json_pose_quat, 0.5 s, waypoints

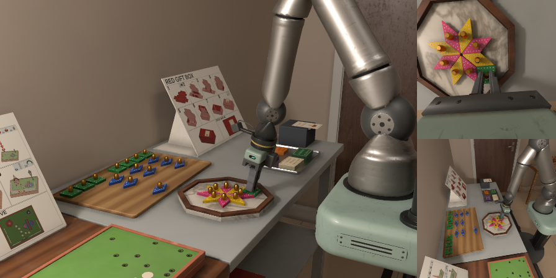R 379 -41 37, 21 -1 -98, 0 -100 1, 12. Camera -93 1085 526, 46 -84 -28, -88 -48 1
{"arm": {"position": [0.379, -0.041, 0.037], "rotation": [0.007, 0.994, 0.001, 0.108], "gripper": 0.012}}

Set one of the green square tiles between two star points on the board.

{"arm": {"position": [0.379, -0.040, 0.036], "rotation": [0.003, 0.994, 0.002, 0.111], "gripper": 0.000}}
